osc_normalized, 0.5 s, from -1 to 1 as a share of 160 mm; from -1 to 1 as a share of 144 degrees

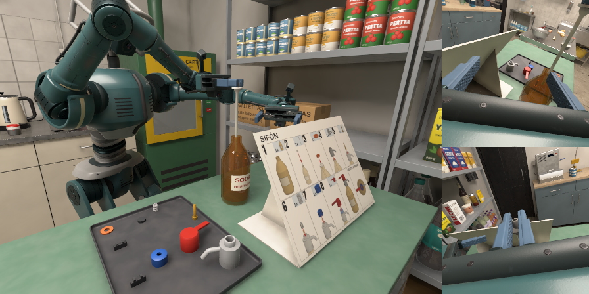R 529 -8 371, 95 -33 0, -33 -95 -1, 11. L 627 84 256, 3 -99 -13, -100 -3 0, 110. Base. Camera 783 -618 382, -43 86 -29, 89 45 1

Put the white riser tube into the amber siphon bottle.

[-0.009, 0.002, -0.640, 0.003, 0.000, -0.004, 1.00, -0.353, -0.084, -0.526, 0.034, 0.001, 0.000, -1.00, 0.000, 0.000, 0.000]
